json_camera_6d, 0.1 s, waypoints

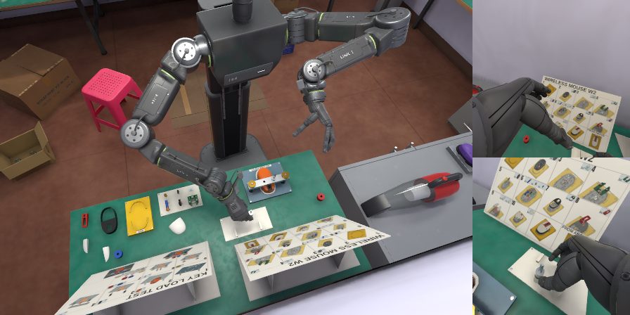R 45 204 991, 37 31 87, 40 79 -46, 21, tips 12 16 104, 13 63 105, 5 37 62, -8 34 55, -18 33 50. L 220 -47 788, -42 87 26, -81 -49 33, 81, tips 13 10 103, 18 -89 104, 3 -89 105, -11 -90 102, -24 -88 86. Base. Camera 1028, 0 -50 -87
{"right": {"position": [0.045, 0.204, 0.991], "rotation": [0.836, -0.523, -0.167, 0.405, 0.792, -0.457], "gripper": 0.021, "thumb": [0.012, 0.016, 0.104], "index": [0.013, 0.063, 0.105], "middle": [0.005, 0.037, 0.062], "ring": [-0.008, 0.034, 0.055], "little": [-0.018, 0.033, 0.050]}, "left": {"position": [0.220, -0.047, 0.788], "rotation": [-0.413, 0.069, -0.908, -0.809, -0.486, 0.331], "gripper": 0.081, "thumb": [0.013, 0.010, 0.103], "index": [0.018, -0.089, 0.104], "middle": [0.003, -0.089, 0.105], "ring": [-0.011, -0.090, 0.102], "little": [-0.024, -0.088, 0.086]}, "base": [0.000, 0.000, 0.000]}

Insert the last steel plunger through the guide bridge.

{"right": {"position": [0.053, 0.210, 1.010], "rotation": [0.839, -0.519, -0.165, 0.398, 0.791, -0.464], "gripper": 0.022, "thumb": [0.012, 0.016, 0.104], "index": [0.013, 0.062, 0.105], "middle": [0.005, 0.037, 0.062], "ring": [-0.008, 0.033, 0.055], "little": [-0.018, 0.033, 0.050]}, "left": {"position": [0.220, -0.047, 0.788], "rotation": [-0.413, 0.069, -0.908, -0.809, -0.487, 0.331], "gripper": 0.081, "thumb": [0.013, 0.010, 0.103], "index": [0.018, -0.089, 0.104], "middle": [0.003, -0.089, 0.105], "ring": [-0.011, -0.090, 0.102], "little": [-0.024, -0.088, 0.086]}, "base": [0.000, 0.000, -0.001]}
